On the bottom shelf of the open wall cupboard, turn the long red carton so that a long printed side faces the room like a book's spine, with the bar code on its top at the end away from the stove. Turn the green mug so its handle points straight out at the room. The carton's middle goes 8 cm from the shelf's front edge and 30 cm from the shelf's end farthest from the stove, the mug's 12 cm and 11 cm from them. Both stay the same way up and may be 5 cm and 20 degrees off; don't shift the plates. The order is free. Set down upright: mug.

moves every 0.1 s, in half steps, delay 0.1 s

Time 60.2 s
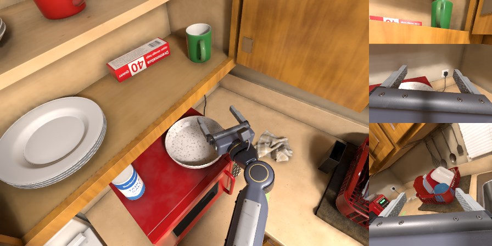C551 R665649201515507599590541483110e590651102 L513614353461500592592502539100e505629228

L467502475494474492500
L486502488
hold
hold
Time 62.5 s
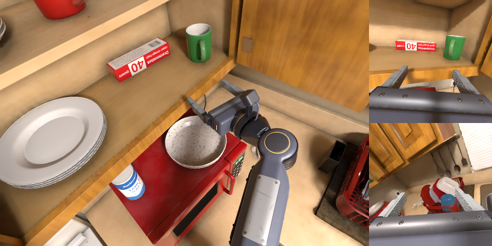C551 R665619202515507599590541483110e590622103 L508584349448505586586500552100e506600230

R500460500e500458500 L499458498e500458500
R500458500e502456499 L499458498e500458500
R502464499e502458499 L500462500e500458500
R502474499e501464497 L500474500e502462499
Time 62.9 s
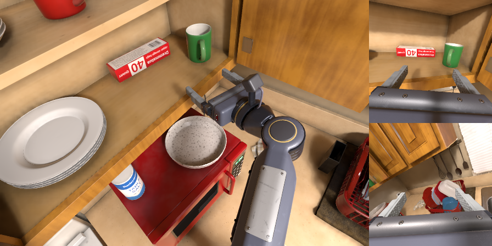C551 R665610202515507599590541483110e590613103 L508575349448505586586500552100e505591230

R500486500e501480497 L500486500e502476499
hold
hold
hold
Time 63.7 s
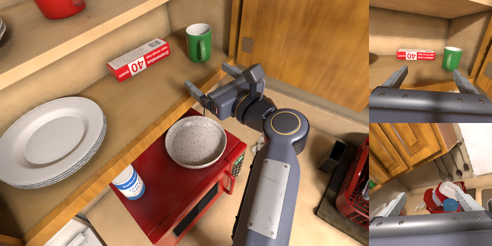C551 R665606201515507599590541483110e590608102 L507572349448505585586500552100e506586230

L421502549497496497500
L415504551497496499487
L414502552497496499500
L412502553497496497490
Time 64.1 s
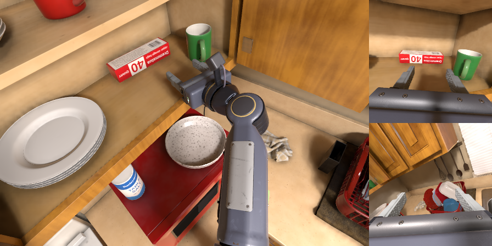C551 R665606201515507599590541483110e590608102 L490573360446508584584500554070e508585235

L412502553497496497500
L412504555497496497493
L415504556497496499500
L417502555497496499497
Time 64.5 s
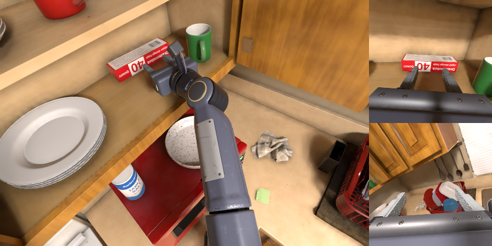C551 R665606201515507599590541483110e590608102 L471573372444512582582500557053e513586247

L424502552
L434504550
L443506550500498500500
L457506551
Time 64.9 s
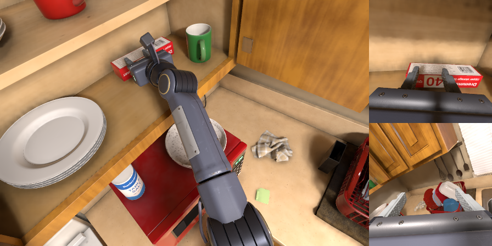C551 R665606202515507599590541483110e590608102 L456574383442513581581500558050e514592264

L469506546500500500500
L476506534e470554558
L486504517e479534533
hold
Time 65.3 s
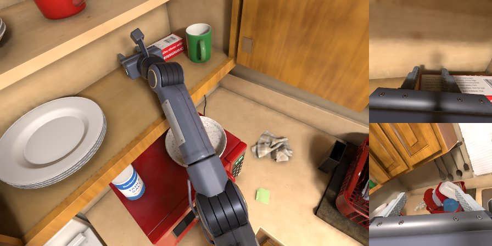C551 R665606202515507599590541483110e590608102 L449577393442514580581500558050e509603280

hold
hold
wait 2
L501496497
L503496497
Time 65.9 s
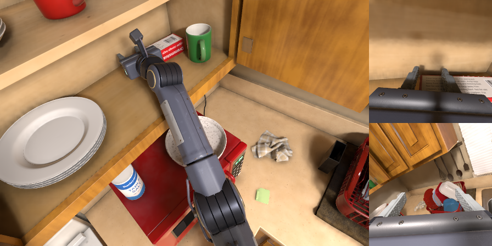C551 R665606202515507599590541483110e590608102 L449577393442514580581500559050e509605281

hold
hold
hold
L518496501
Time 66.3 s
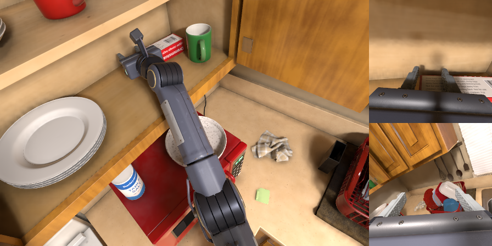C551 R665606202515507599590541483110e590608102 L449576393442514580581500559050e509605281

L533494506497500499500
L544494507497500497500
L545498509497500497500
L543498508
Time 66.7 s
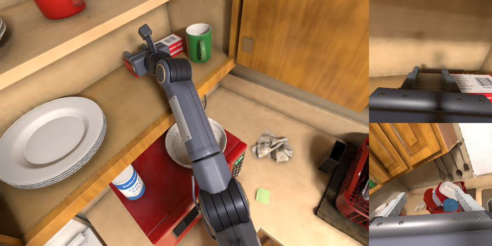C551 R665606202515507599590541483110e590608102 L456576394442516580581500559050e511605282

L537500506497502499500
L525498502
L508498499499500498500
L501498497
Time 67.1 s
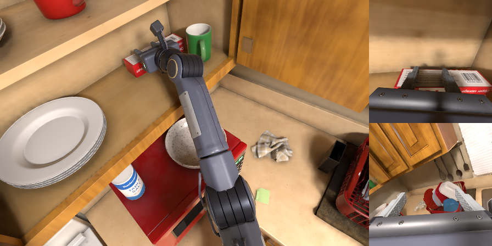C551 R665606202515507599590541483110e590608102 L463576395443517580582500558050e514604283

hold
L501498497
L501500497
L499502498
hold
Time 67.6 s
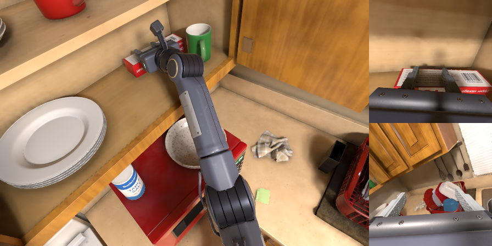C551 R665606202515507599590541483110e590608102 L462576395443518580581500558050e514604283

L501502497
hold
L501500497
L499502498
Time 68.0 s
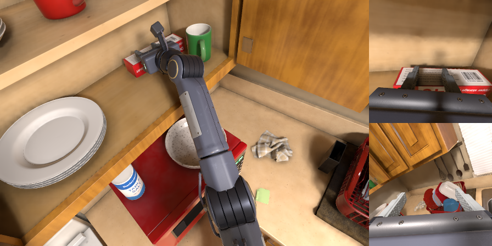C551 R665606202515507599590541483110e590608102 L463577396443518580581500558050e514604282

hold
L501502497
L501498497
hold
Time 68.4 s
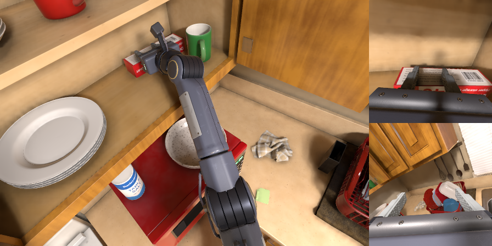C551 R665606202515507599590541483110e590608102 L462577395443517580581500558050e514603282

hold
hold
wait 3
L501502497
L499502492
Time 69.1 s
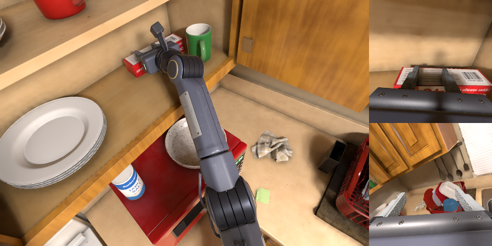C551 R665606202515507599590541483110e590608102 L462577395443518580581500558050e514604282

L495504483500498500500
L493504475
L494504470500496500500
L493504468499496498500
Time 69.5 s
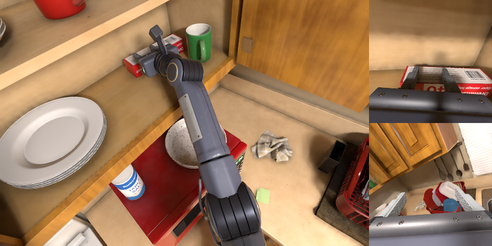C551 R665606202515507599590541483110e590608102 L461577392442517579581500559050e514600277

L493504468497496499500
L492506471497496499500
L493506475
L497506482499498498500
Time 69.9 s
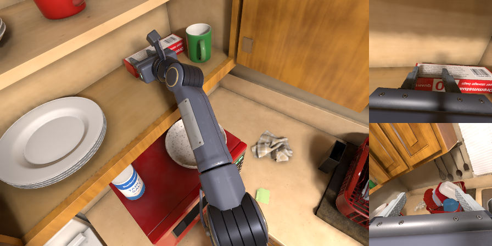C551 R665606201515507599590541483110e590608102 L460577385439517578579500561050e515595270

L498506490
hold
hold
hold
L498496501500502500540
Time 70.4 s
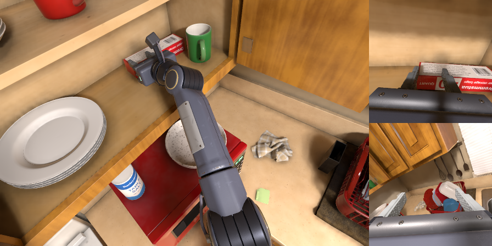C551 R665606201515507599590541483110e590608102 L459577384439517577579500562050e514593267

L497494503499502498540
L496494506500506496540
L496496510502510495540
L491496519505514491539
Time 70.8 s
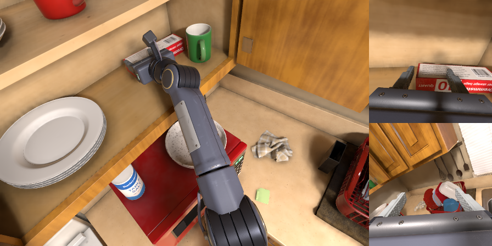C551 R665606202515507599590541483110e590608102 L458577385442518579580498559078e514594268

L488498529508518488500
L489502531510518487500
L492502527508516488500e466530523
L496504526506516489500e465532524
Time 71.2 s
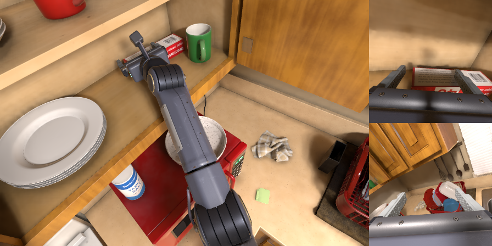C551 R665606202515507599590541483110e590608102 L456577391453518587586489549110e509598273

L493508520505514491500e472530521
L497510519505514491500e479526518
L499508513504510494500e482522514
L501504508503506497500e489512509
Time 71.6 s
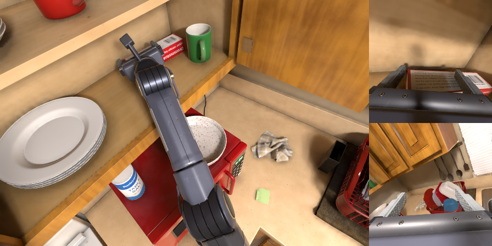C551 R665606202515507599590541483110e590608102 L455579396464518592590481539110e503605278

hold
hold
L501498497
L503498497500502500500
L512498493499508498500
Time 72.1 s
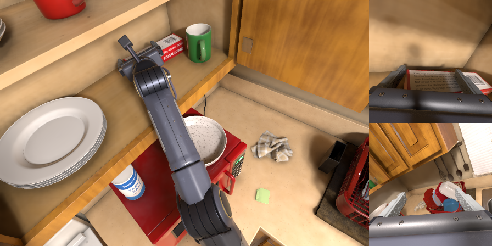C551 R665606202515507599590541483110e590608102 L455579397466517592590480537110e501606279

L524496490497516499500
L530494485497522499500e478492474
L534494483497524499500e475494472
L535496481496524500500e477494473
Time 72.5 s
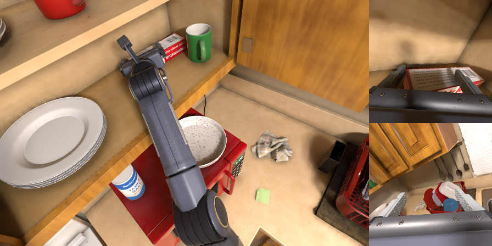C551 R665606202515507599590541483110e590608102 L460579395477519596594479526110e499605275

L536498478494524501500e482496477
L535498474492524501500e483498481
L534500472490522502500e485500485
L532504473489520505500e489498485
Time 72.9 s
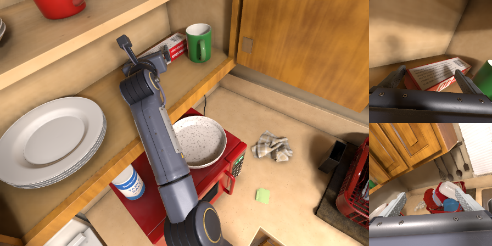C551 R665606202515507599590541483110e590608102 L467579390494524597598481511110e495604270

L532508473488518507500e492496486
L532510473488516512500e493496483
L530510474488514514500e493494483
L529510472487512514500e497492482
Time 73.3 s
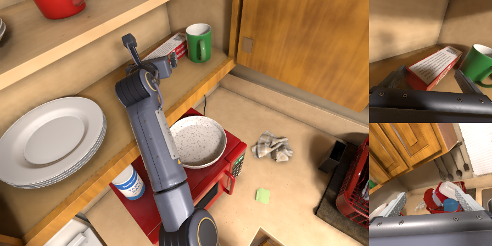C551 R665606202515507599590541483110e590608102 L473581385504532595599488500110e493603266

L531508471487510514500e499490483
L529508472488508514500e498490481
L525506476489508511500e499494487
L515502485492504508500e500496496
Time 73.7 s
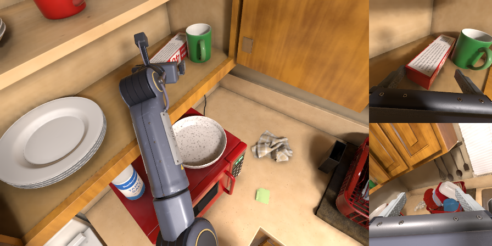C551 R665606202515507599590541483110e590608102 L479583379507541591600498493110e492601262

hold
hold
hold
L495500509
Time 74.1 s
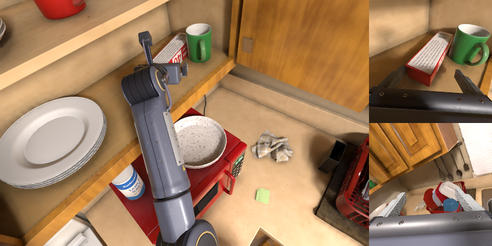C551 R665606202515507599590541483110e590608102 L480583378507543590600500492110e492600262

L489502520e495526535
L488506529502498499500e494530548
L492506532e503530549
L495504530e514524548
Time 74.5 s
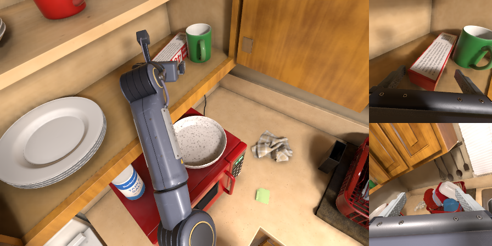C551 R665606202515507599590541483110e590608102 L478584382507543590600500493110e491604268

L498504525e520518542
L499502513500498500500
hold
hold
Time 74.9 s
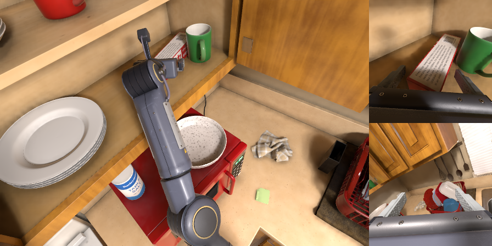C551 R665606202515507599590541483110e590608102 L477585387506543590600500494110e495608276

L501498497500500500496
hold
hold
hold
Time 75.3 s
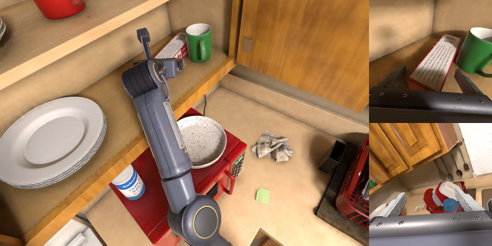C551 R665606202515507599590541483110e590608102 L477585387506543590600500494109e495608276

L504498498502500499496
hold
L501498497500500500496
hold
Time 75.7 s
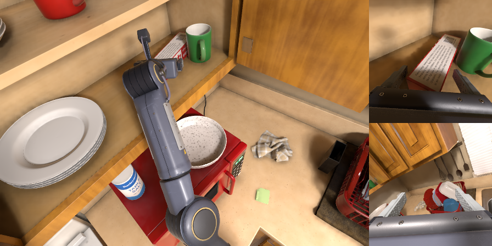C551 R665606202515507599590541483110e590608102 L477585387506542591600499494098e494608275

L501498497500500500496
hold
L501496497500500500496
hold
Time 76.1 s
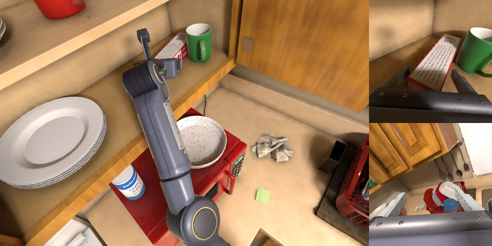C551 R665606202515507599590541483110e590608102 L477585387506542590600499494090e494608276

L502498499500500500496
hold
L501500497500500500496
hold
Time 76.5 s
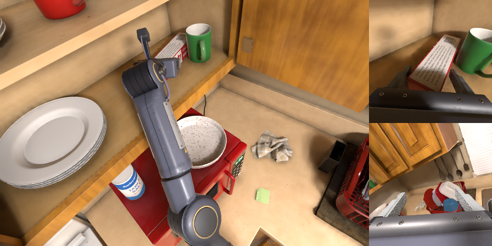C551 R665606202515507599590541483110e590608102 L477585387506542590600499494083e495608276

L502498499500500500496
L502498499
L502498499500500500496
hold
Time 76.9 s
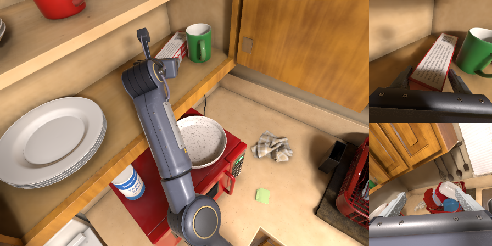C551 R665606202515507599590541483110e590608102 L477585387506542590600499493077e495608276

L502498499500500500496
hold
L499500498500498500496
hold
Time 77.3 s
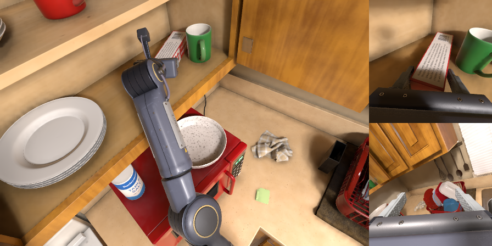C551 R665606202515507599590541483110e590608102 L477585387507542590600499493071e495609277

L499498498501500502496
hold
L502498499500500500496
hold
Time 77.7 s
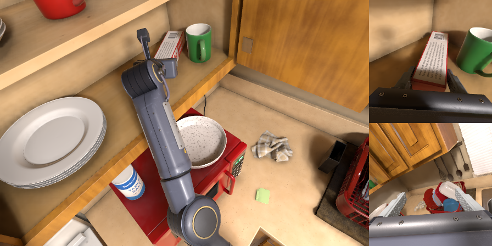C551 R665606202515507599590541483110e590608102 L477585387507542590600500493065e495608276

L502498499500498500496
L501498497
L501498497500500500496
hold
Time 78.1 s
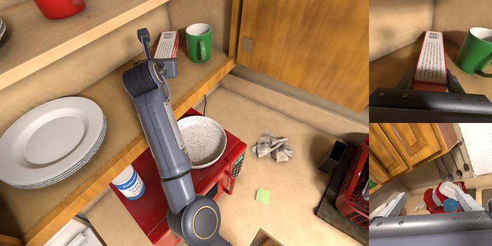C551 R665606202515507599590541483110e590608102 L477585387506542590600500493059e495608276

L502498499500500500496
hold
L501498497
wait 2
L504490490500494500500
